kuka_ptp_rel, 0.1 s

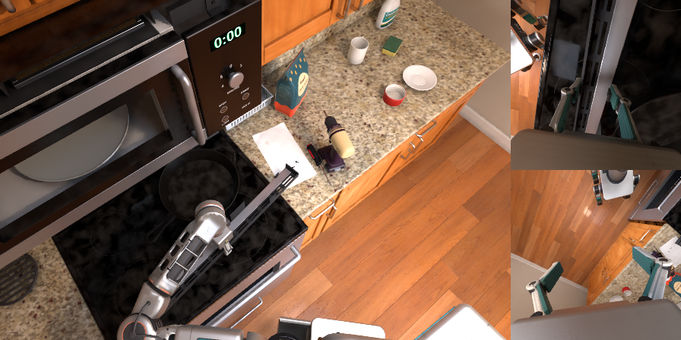R joints 165 17 -142 56 -101 164 127, 453 -288 530, 0 0 -100, 0 100 0, 144. L joints 124 92 -114 120 133 -120 33, 388 526 57, 1 0 -100, 58 81 0, 60. Torso joints 278. Camera 58 347 1276, 46 7 -89, 13 -99 -1

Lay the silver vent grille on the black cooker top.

R: PTP_REL {A1 -0.01, A2 -0.05, A3 -0.05, A4 -0.07, A5 0.00, A6 0.04, A7 -0.09}
L: PTP_REL {A1 2.51, A2 1.85, A3 -1.76, A4 -0.34, A5 0.29, A6 -1.73, A7 -3.20}
L: GRIP(50.5)
